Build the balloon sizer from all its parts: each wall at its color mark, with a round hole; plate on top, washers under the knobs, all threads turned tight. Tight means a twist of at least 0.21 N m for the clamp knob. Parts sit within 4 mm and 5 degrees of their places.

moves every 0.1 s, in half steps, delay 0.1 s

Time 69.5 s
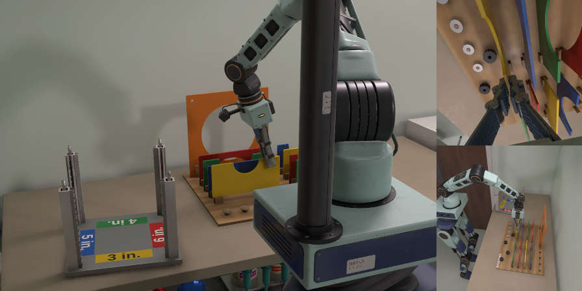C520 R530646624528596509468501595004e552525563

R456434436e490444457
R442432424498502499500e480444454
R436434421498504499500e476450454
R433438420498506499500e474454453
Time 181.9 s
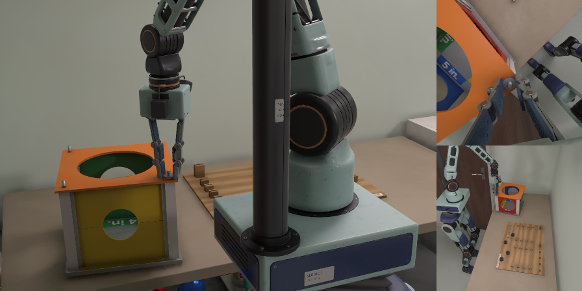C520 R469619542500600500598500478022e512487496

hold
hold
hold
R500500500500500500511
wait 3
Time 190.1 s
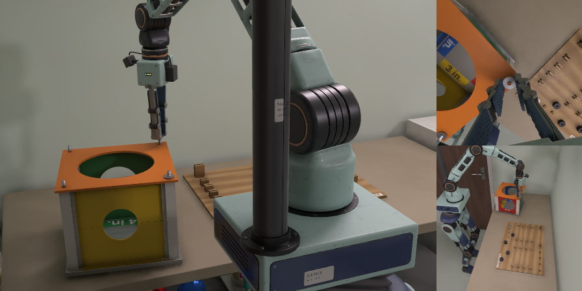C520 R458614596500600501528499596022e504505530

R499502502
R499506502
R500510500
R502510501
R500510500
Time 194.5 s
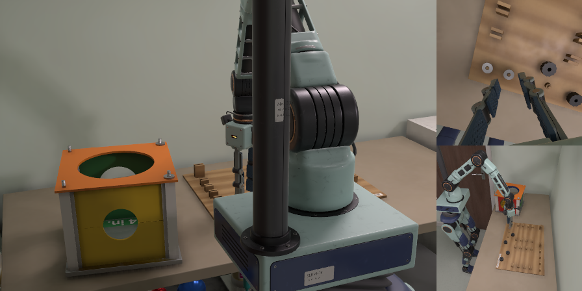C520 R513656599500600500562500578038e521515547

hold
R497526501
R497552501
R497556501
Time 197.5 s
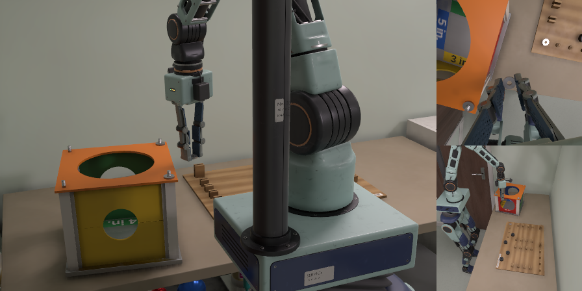C520 R478615563501600501572499569023e516489507

R401462439499508502500
R397472442499508502500
R392480444499508502500e459510488
R390490447499508502500
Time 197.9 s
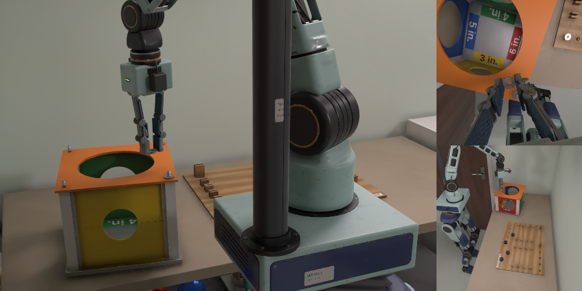C520 R456607550501600501576499565023e512488501

R388502451499508502500
R390510456499508502500
R403516462499506502500
R419516470499506502500
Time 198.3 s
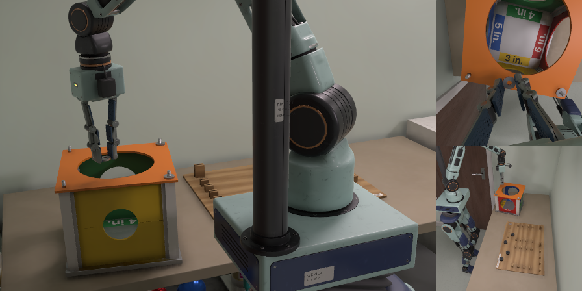C520 R432608540501600501580499560023e499493501

R443514480
R463510488501502503500
R482506496501502503500
hold
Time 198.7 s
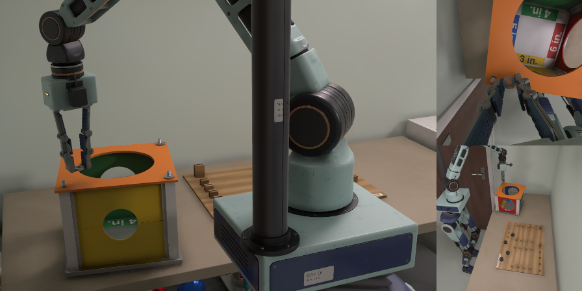C520 R420611536501600501582499558023e490498502

hold
hold
hold
hold
B500505499
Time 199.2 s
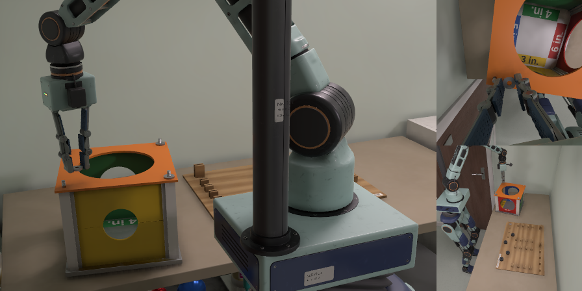C520 R420611536500600501582500558023e490498502

B501513498
R498500499 B502521498
B502523498
B502518498
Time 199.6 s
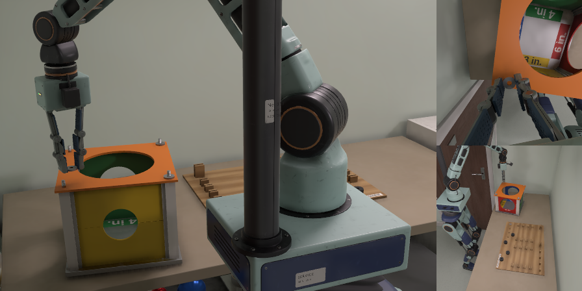C520 R416611535500600501582500557023e486498501

B501509499
hold
hold
hold
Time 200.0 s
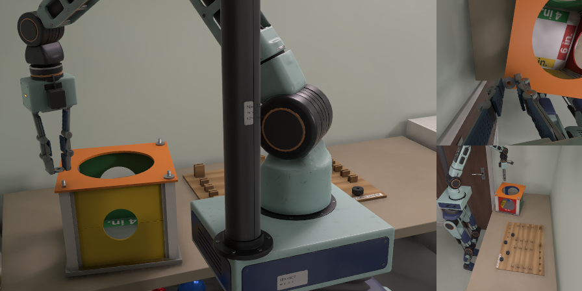C520 R411611534500600501582499557023e481498499

hold
hold
R506508492
R512514486
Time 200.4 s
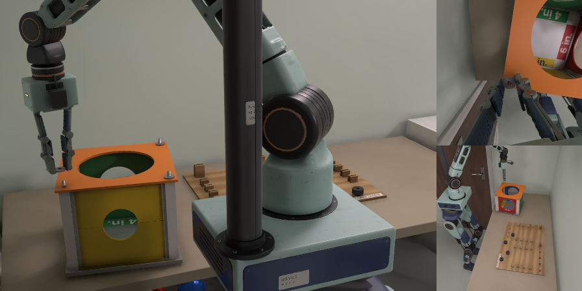C520 R411611534500600501582500557023e481498500

R509514487
R504512493
R501508498
hold
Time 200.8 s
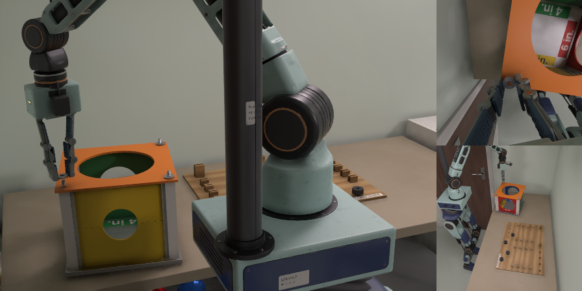C520 R413614532500600501582499557023e481498499

hold
hold
R500504500
R500508500
R500512500
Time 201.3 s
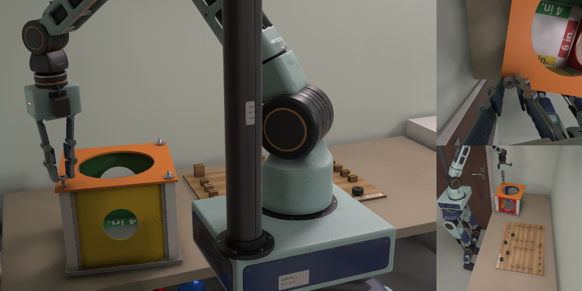C520 R413614532500600501582499557023e481498499

R499512502
R500510500
R500510500
R500510500
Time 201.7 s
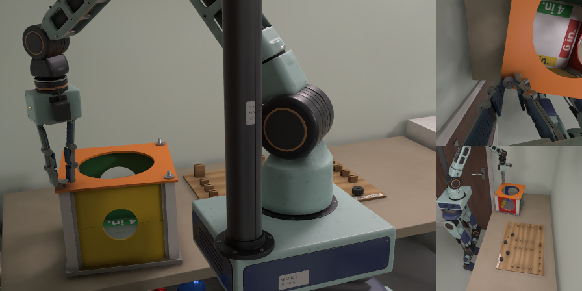C520 R413617532500600501582500557023e480499499

R500510500
R500510500
R500508500
R500504500
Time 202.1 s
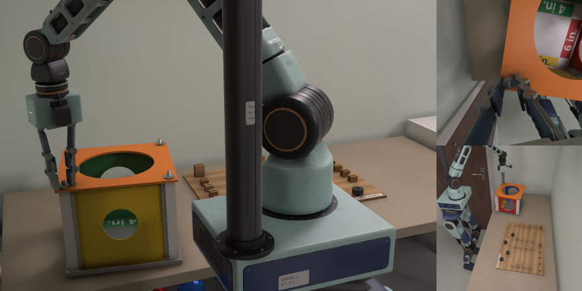C520 R413619532500600501582499557023e479499500

hold
hold
R500504500500500500511
hold
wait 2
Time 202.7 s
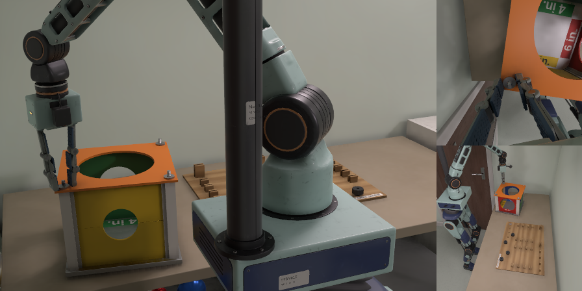C520 R413619532500600501582499557032e479499500

hold
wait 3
R502480501
R504458504
R522442518500502500500
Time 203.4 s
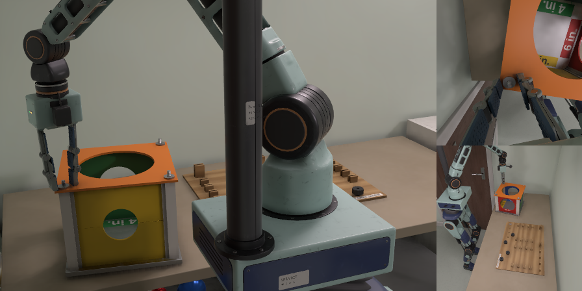C520 R413618532500600501582499557034e480499500

R547442535500506500500
R571448551500510500500
R585458563500514500500
R590470565498518499500
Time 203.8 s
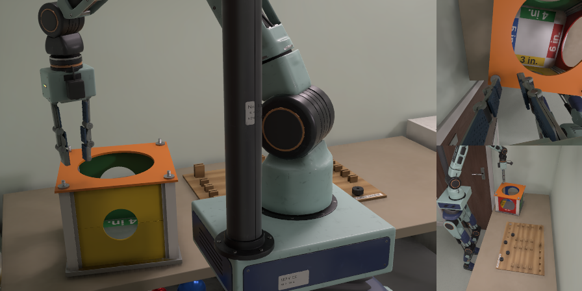C520 R422605539500600501585500553034e489493498

R593480569498520499504
R593492569501522498500
R593500569501524498500
R591510568499524497500
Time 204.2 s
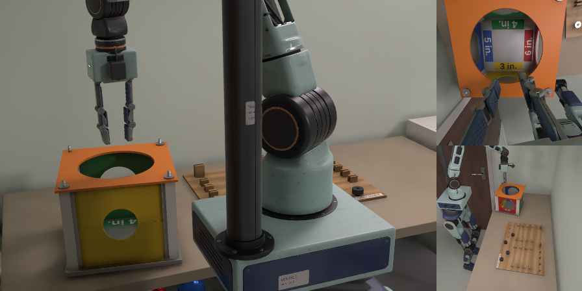C520 R443601553499600500592500540038e500489499

R592522571499524497500
R589534567500524500500
R588542566500526500500
R585552563501526498500
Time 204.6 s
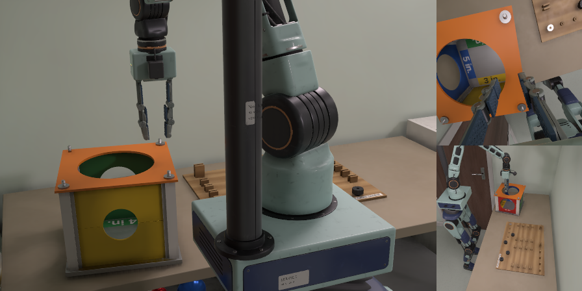C520 R463605568500600500597500523038e504490504

R578564559501526498500
R573572555502526501500
R568578552502526501500
R564586547501526498500
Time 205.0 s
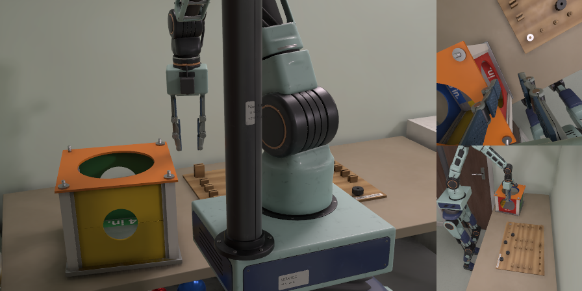C520 R480618581500600499600500503038e503494515

R558592545501528498500
R552596539502528501500
R545594536502526501500
R535588529502522501500
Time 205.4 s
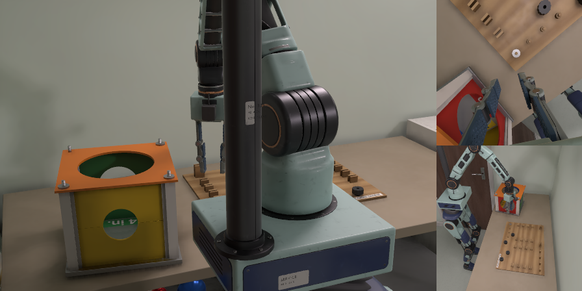C520 R493638590500600499598500482038e502504530

R527576522502518501500
R518552513502514501500
R510532507503508499500
R504514504503504499500
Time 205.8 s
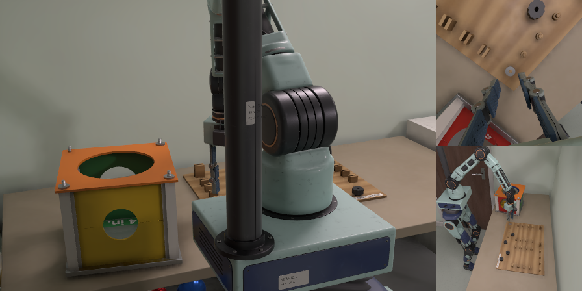C520 R500654595500600499595500469038e502514542

hold
hold
hold
R500528500
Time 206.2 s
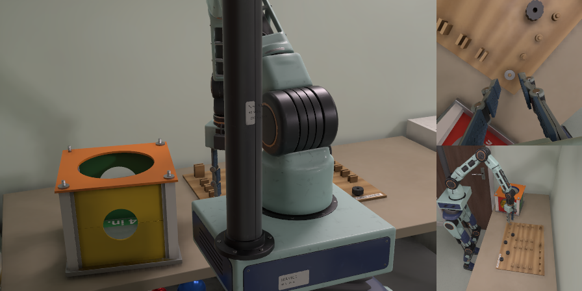C520 R501656596500600500594500467038e502515542

R500552500499500502500
R502554501
R499538502
R500520500500500500500
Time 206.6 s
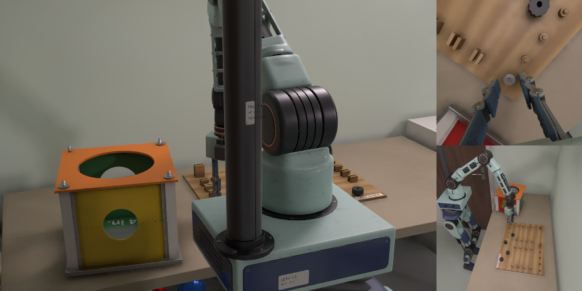C520 R501664596500600500594500467038e502521547

hold
hold
R500500500500500500462
hold
